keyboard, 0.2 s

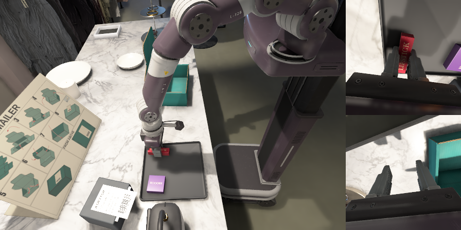R 25 504 992, 0 100 1, -12 1 -99, 51. L -108 639 424, 0 100 0, -10 0 -99, 21. Base. Camera 663, -6 73 69, 100 8 0

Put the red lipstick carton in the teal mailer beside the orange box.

L> d1 r30 w2 x3
